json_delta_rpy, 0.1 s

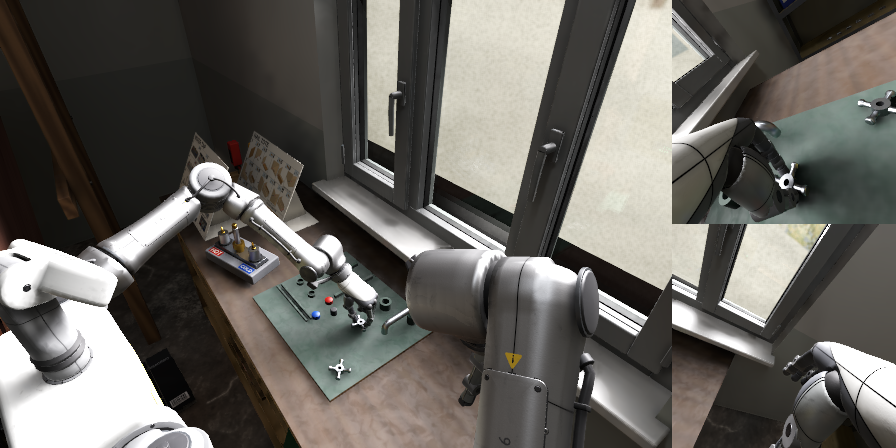R 455 -482 1224, 0 1 -100, 88 -48 0, 104, tips 9 -10 133, 25 112 135, 7 113 135, -11 113 131. L 661 -25 806, 0 0 -100, -30 95 0, 7, tips 16 -35 134, 17 -67 135, 7 -49 68, -11 -47 60. Base. Camera 101 -566 1690, 55 61 -57, 71 -70 -5

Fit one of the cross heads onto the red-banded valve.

{"left": {"position": {"x": 0.0, "y": -0.1, "z": 2.0}, "grip": 0.00}}
